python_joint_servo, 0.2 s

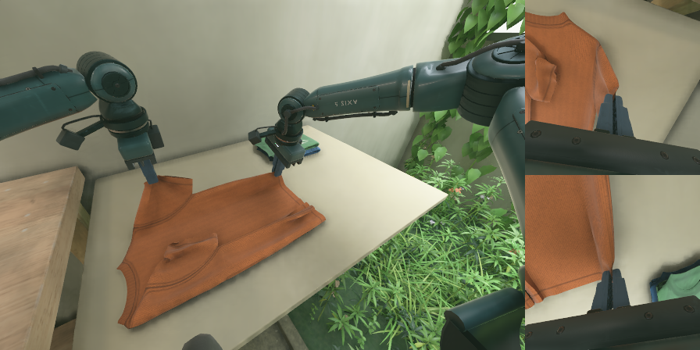R joints 118 33 -126 87 -72 60 -60, 569 -188 56, 25 7 -97, 93 26 26, 4. L joints 101 29 -86 87 91 -97 -17, 525 125 126, 15 3 -99, 95 26 15, 3. Torso joints 267. Base. Head -15 36. Camera 114 -23 390, 78 -21 -59, -26 -97 0
right.servo_j([2.062, 0.580, -2.205, 1.522, -1.260, 1.039, -1.048])
right.gripper.move(0.004)
left.servo_j([1.765, 0.504, -1.501, 1.517, 1.587, -1.691, -0.293])
left.gripper.move(0.003)
torso.move(0.267)
base.move(0.000, 0.000, 0.000)
head.move(-0.260, 0.627)

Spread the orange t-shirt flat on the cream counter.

right.servo_j([2.075, 0.662, -2.170, 1.638, -1.366, 1.015, -0.967])
right.gripper.move(0.003)
left.servo_j([1.793, 0.539, -1.479, 1.675, 1.607, -1.711, -0.169])
left.gripper.move(0.004)
